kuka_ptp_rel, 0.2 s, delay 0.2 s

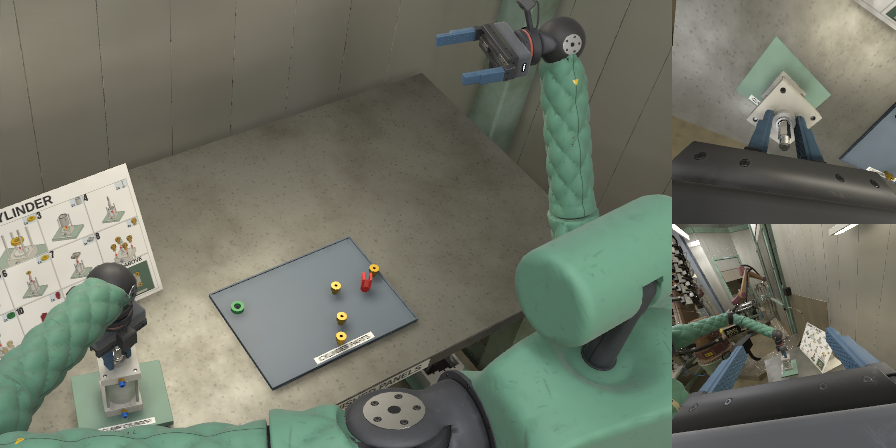R joints 42 18 1 111 -79 86 -24, 731 -159 681, 7 99 -7, 100 -8 -6, 110. L joints 66 73 -91 109 75 -70 -115, 645 486 162, 0 0 -100, 44 -90 0, 30. Torso joints 832. Base. Camera -383 644 1656, 60 -33 -73, -37 -92 12

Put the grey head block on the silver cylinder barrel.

L: PTP_REL {A1 -0.05, A2 -0.04, A3 -0.04, A4 -0.07, A5 -0.04, A6 0.11, A7 -0.77}
L: GRIP(0.0)
